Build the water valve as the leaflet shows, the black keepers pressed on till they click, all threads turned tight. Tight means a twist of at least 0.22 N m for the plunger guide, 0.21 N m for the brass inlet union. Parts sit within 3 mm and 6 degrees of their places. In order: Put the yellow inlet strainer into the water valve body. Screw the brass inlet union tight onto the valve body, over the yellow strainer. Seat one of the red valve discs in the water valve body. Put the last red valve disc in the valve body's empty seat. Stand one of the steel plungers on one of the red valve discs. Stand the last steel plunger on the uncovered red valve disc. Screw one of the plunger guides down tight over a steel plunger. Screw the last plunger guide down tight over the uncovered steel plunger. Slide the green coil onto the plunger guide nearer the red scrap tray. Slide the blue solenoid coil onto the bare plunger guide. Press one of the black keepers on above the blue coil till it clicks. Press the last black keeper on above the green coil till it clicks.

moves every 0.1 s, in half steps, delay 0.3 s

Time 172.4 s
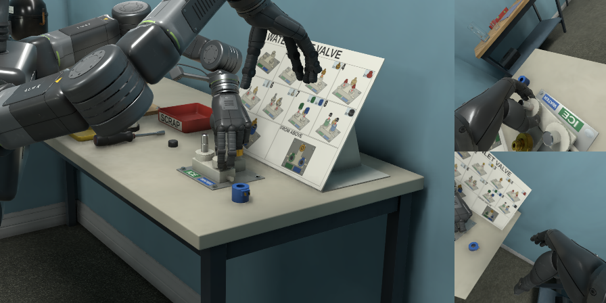C518 R523565567500600500585500552096t515488623i521606624m504606625r487607622l472604602e462554498 L501624632498600502487498599034t516479624i524430625m506430625r490457556l478458551e447566709

L498500496500610500500e550506399
L496500496502612500500e542496395
L496500496502610500500
L496500496500610500500e524494411
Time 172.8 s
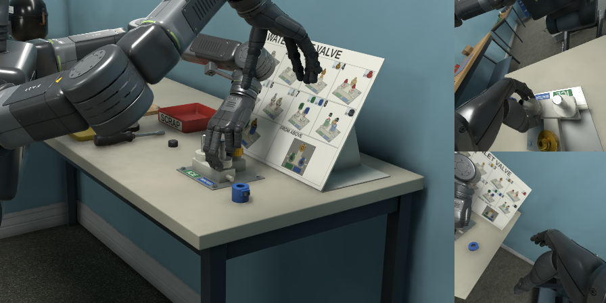C518 R523565567500600500585500552096t515488623i521606624m504606625r487607622l472604602e462554498 L501624632500600502561499579034t517479624i524430625m506430625r490457556l478458551e458572694

L494500496500610502500t498482496e512474424
L494500498500604500500e507458438
L494500498500568500500
hold
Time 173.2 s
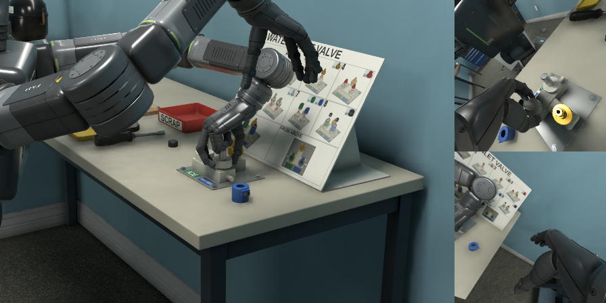C518 R523565567500600500585500552096t515488623i521606624m504606625r487607622l472604602e462554498 L500624632501600502599498513034t518479624i524430625m506431625r490457556l478458551e464571675

L494500496500506502500t496482496
hold
hold
L494498496498500500500t497487497i499506499m500505499
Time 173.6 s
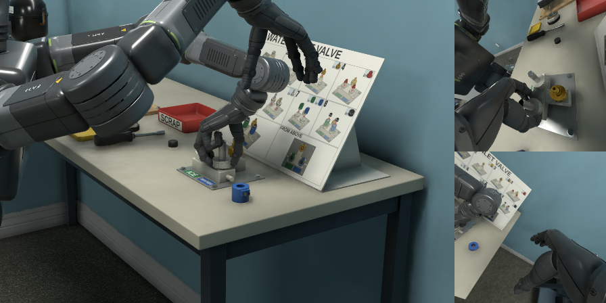C518 R523565566500600500585500552096t515488623i521606624m504606625r487607622l472604602e462554498 L500624632502600501594499465034t518479624i524430625m506431625r490457556l478458551e465566668

L494498496498494500500t499495500i500502500m500502500
L496494496498478500500t500501500i500499500m500499500e500498500
L498488496498460500500m500499500
L500480498498430500500t500501500i500498500m500498500
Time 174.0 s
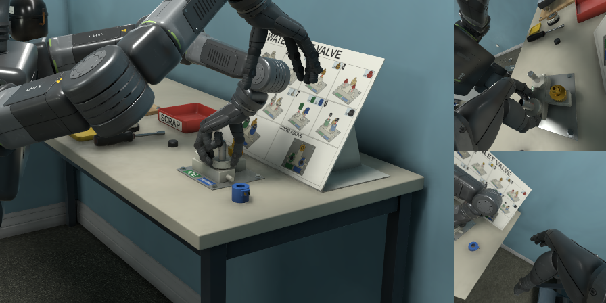C518 R523565566500600500585500552096t515488623i521606624m504606625r487607622l472604602e461554498 L500624632502600502594499465034t517480624i524430625m506431625r490457556l478458551e465566667

L502480502498404500500t500502500i500498500m500497500e491498548
L502486506496390500500t500505500i500494500m500493500r500501501l500501501e484494572
L500492506496388500500t499504500m500493500r500501502e474496591
L496496506498388500500t499502500r500501505l500501504e464500601
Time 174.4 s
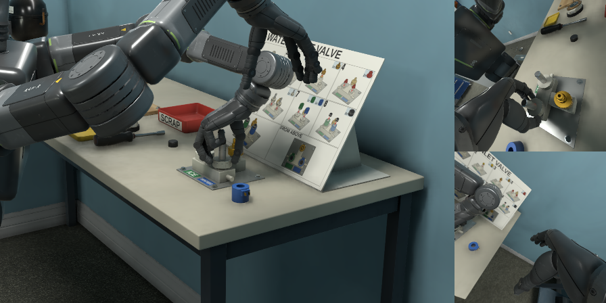C518 R523565566500600500585500552096t515488623i521606624m504606625r487607622l472604602e461554498 L500622631501600501599499485037t517481625i524428625m506430625r490457556l478458551e464566670

L496498504498390500500i499498500r500501504l501502506
L496496504498390498500t499500500r500501507
L496496502498390498500l500500503
L494496502498390498500r500501505l500500502e438460571
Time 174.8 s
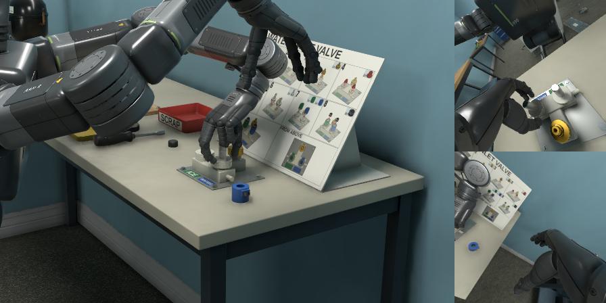C518 R523565567500600500585500552096t515488623i521606624m504606625r487607622l472604602e462554498 L501620631500600501580499560047t516485625i524423625m506423625r490458557l478459552e459565688

L494496500500392498500r500500502
L496496500500400498500l501501502e450414513
L496496498498408500500
L496498498498420500500e471400459
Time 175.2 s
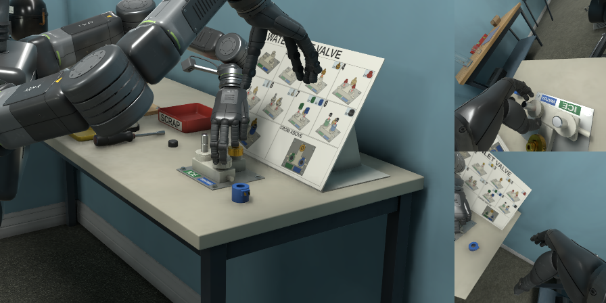C518 R523565567500600500585500552096t515488623i521606624m504606625r487607622l472604602e461554498 L500620632500600501503499600048t515485625i523422625m506422625r490460565l478460558e447560706

L498498496500430500500
L498498498500446500500
L498496500500456498500e484418410
L498498502500462500500e491450438
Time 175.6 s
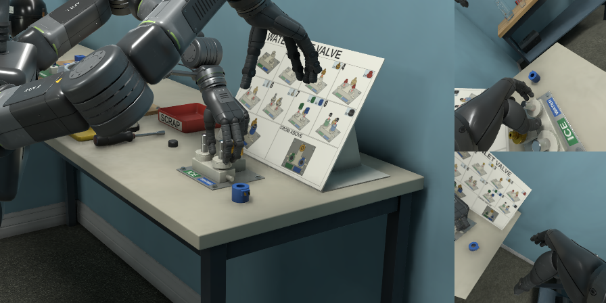C518 R523565567500600500585500552096t515488623i521606624m504606625r487607622l472604602e462554498 L500620632500600501440499580049t515485625i523422625m506422625r490460566l479461559e438540704

L498498502500460500500e495474460
L498498502498454500500e502492482
L498498500498448500500e510510504
L498496500500438498500e522528518
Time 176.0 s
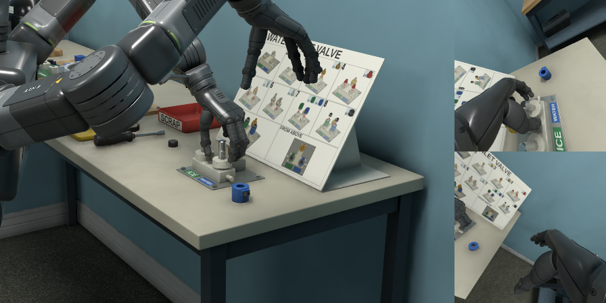C518 R523565566500600500585500552096t515488623i521606624m504606625r487607622l472604602e462554498 L500620632500600501416500555049t515485625i523422625m506422625r490460566l479461559e435524688

L496500500500424498500e536542513
L498498498500408500500e550552497
L500498498500396500500e553538461
L500504500500390500500e561546445
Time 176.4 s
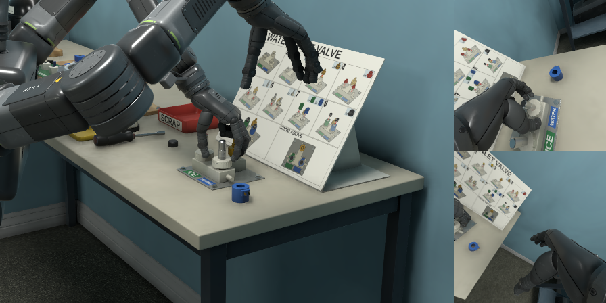C518 R523565566500600500585500552096t515488623i521606624m504606625r487607622l472604602e462554498 L500620632500600500402500520049t515485625i523422625m506422625r490460566l479461559e437525687

L500510500500394500500e565564451
L498518502500424502500e553566471
L496518504502462500500e530542485
L496510504502486500500e514522494
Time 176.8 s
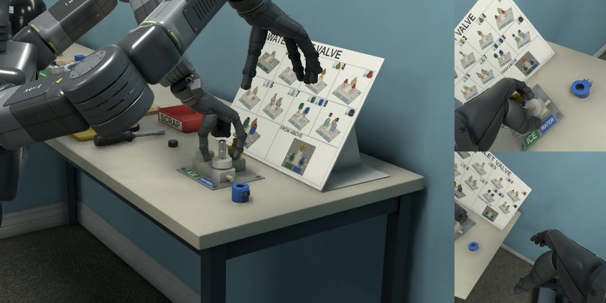C518 R523565566500600500585500552096t515488623i521606624m504606625r487607622l472604602e462554498 L500620631501600500413500451049t515485625i523422625m506422625r490460566l479461559e447534682

Le506508494
hold
hold
L498498502500502500500t500497500i500503500m500503500
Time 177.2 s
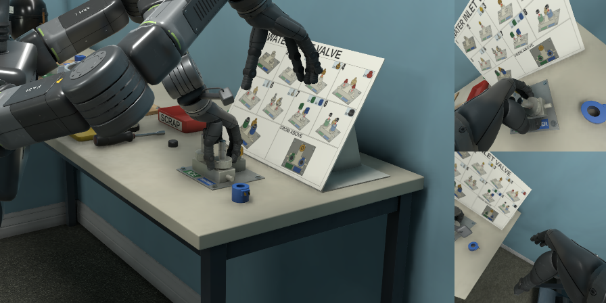C518 R523565566500600500585500552096t515488623i521606624m504606625r487607622l472604602e462554498 L500624631500600500436500423049t515485625i523422625m506422625r490460566l479461559e455544678

L498498502500504500500t500495500i500505500m500505500
L498498502498506500500t500494500m500505500
L498498502498510500500t500495500i500502500m500501500
L498498500500514500500t500495500i500499500
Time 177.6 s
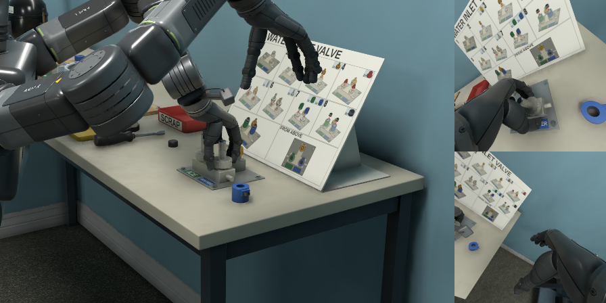C518 R523565566500600500585500552096t515488623i521606624m504606625r487607622l472604602e462554498 L500624631500600501436500423048t515485625i523422625m506422625r490460566l479461559e455544678

L496498500500520500500t499495500
L496498500500532500500t499495500
L496498500500548500500t500495500
L496498502500576500500t500496499i500503500m500503499e473502563
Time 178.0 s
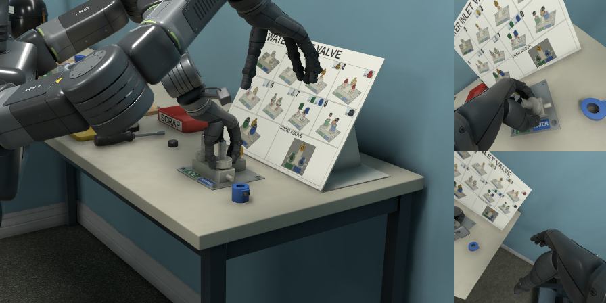C518 R523565567500600500585500552096t515488623i521606624m504606625r487607622l472604602e462554498 L500624631500600500431500427039t516479625i523425626m506425626r490460566l479461559e454544680

L496498502498596500500t501491497i500507499m500507498r500500498l500500498
L496498502498606500500t501485495i499510498m500510497r500500497l501500497e456518593
L498498502498606500500t501484495m500510497
L498496502498598498500r500500497l501499497e461522565
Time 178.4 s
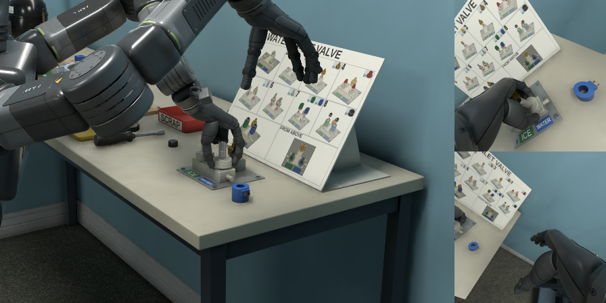C518 R523565566500600500585500552096t515488623i521606624m504606625r487607622l472604602e462554498 L500624631499600501410500457036t515475625i523424626m506424626r490460566l479461559e451544688

L498498500498584498500r500500497
L498496498500576500500t501484496m500509498l500500498
L500496498500570500500r500500497l500500498
L500496498498570498500e503560528
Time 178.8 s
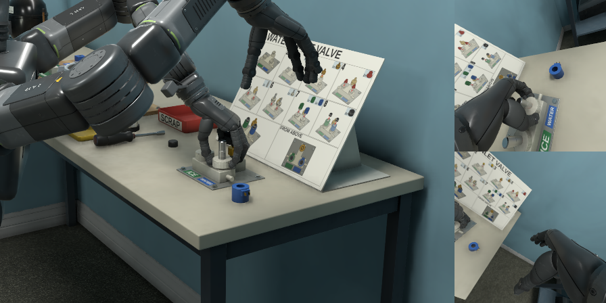C518 R523565567500600500585500552096t515488623i521606624m504606625r487607622l472604602e462554498 L500624632499600500404499529034t516474624i523426625m506425625r490460563l479461556e442548706

L500496498498570498500i500506499r500499497l500499498e511590528
L498496498500572500500e518598516
L498498498500582500500e528592495
L498498498500594500500m501507498r500499498l500499499
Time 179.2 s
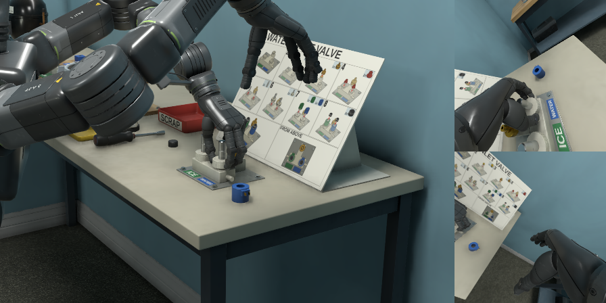C518 R523565567500600500585500552096t515488623i521606624m504606625r487607622l472604602e462554498 L500624632500600500432500573034t515475624i523427625m506427625r490460559l479460554e440555712

L498498498500602500500
L498498496500608500500
L498498496500612502500t500482495m500507498r499499499l500499499
L498498496500614502500e562506401
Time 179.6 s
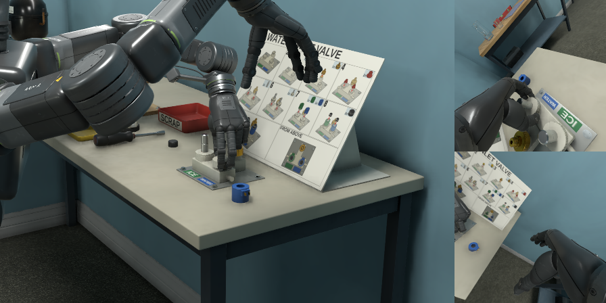C518 R523565567500600500585500552096t515488623i521606624m504606625r487607622l472604602e461554498 L500624633500600500483500599034t516476624i524427625m506427625r490459557l478459552e445573712

L496498494502612500500e556488395
L496496494502612500500
L496496494502614502500e540486389
L494498494502612502500e528466399
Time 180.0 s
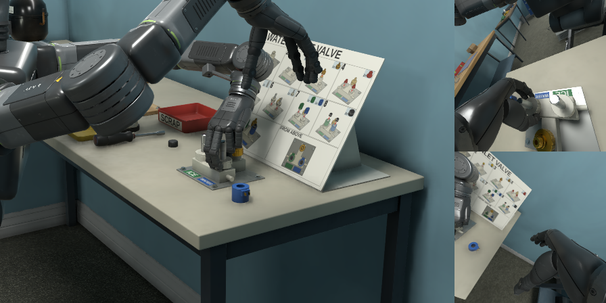C518 R523565567500600500585500552096t515488623i521606624m504606625r487607622l472604602e461554498 L501624633500600499558500582034t516475624i524427625m506427625r490458556l478458551e457579696

L492496494504612500500e514438410
L492496496504608500500t497483495r500499500e504432422
L492496498502572502500e501458450
L492496500502530502500
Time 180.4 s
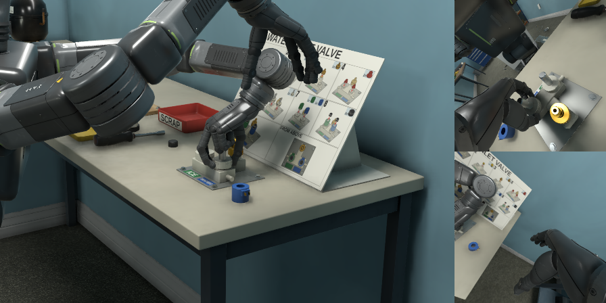C518 R523565567500600500585500552096t515488623i521606624m504606625r487607622l472604602e462554498 L501624632500600499599500515033t517475624i524427625m506427625r490458556l478458551e464574676

L492496500
hold
Lt497486497i499505500m500505499
Lt499495499i500502500m500502500
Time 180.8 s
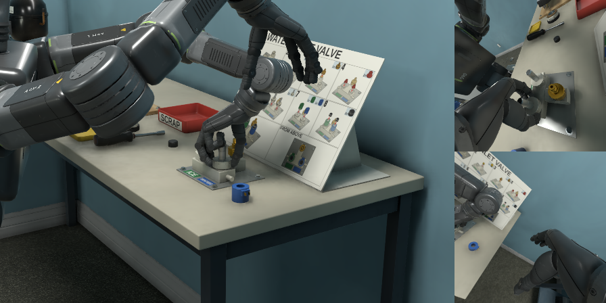C518 R523565566500600500585500552096t515488623i521606624m504606625r487607622l472604602e461554498 L501624632500600499594499465034t518475624i524427625m506427625r490457556l478458551e465565667

L492494498502496500500t500501500i500499500m500499500
L494490500502480500500t500501500m500499500
L496486500502460500500t499501500i500498500m500498500
L498482504502430500500t499501500i500498500m500497500e497500526
L498480506502406500500t500505500i500495500m500495500r500501501l500501501e491496548
